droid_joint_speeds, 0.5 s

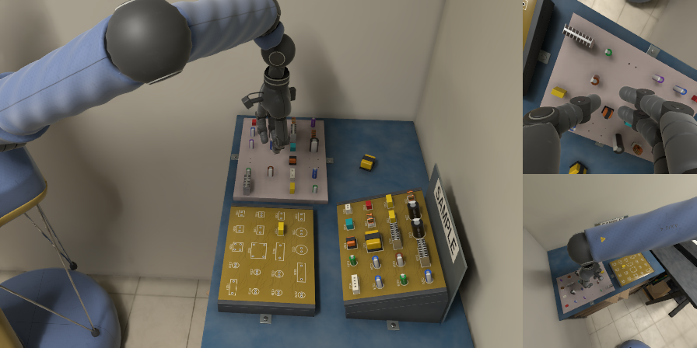R joints -15 125 8 113 -65 28 64, 601 -578 92, 0 4 -100, 46 89 4, 23, tips 0 -24 176, 15 22 178, -15 22 178. Torso joints 548. Base. Camera -195 -1270 928, 55 50 -67, 68 -73 0

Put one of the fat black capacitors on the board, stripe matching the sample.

[-0.43, 0.20, 0.39, -0.12, 0.12, 0.00, 0.85, 0.85, 0.000, 0.000, 0.000, 0.000, 0.000, 0.000, 0.000, 0.000, 0.000, 0.000, 0.000, 0.000, 0.000]
